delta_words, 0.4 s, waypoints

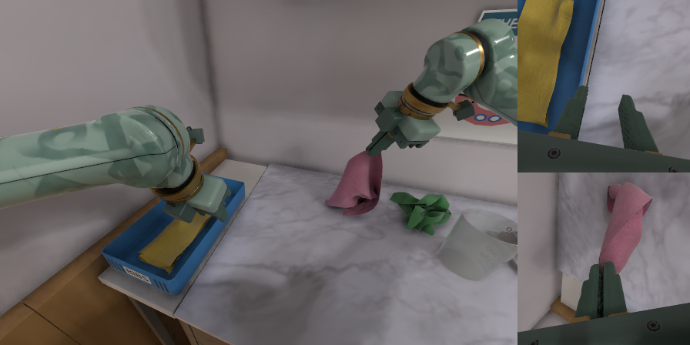R 272 193 410, -11 89 44, 14 45 -88, 3. L -93 270 282, 14 89 43, 94 2 -34, 36. Base. Head -25 32. Camera 424, 0 53 85, 100 0 0

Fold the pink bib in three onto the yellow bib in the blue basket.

R left 32 up 50 near 5 tipaway 10 ccw 13 tipleft 5 open 1 L right 26 up 8 tipaway 10 tipright 4 open 4 B500500500
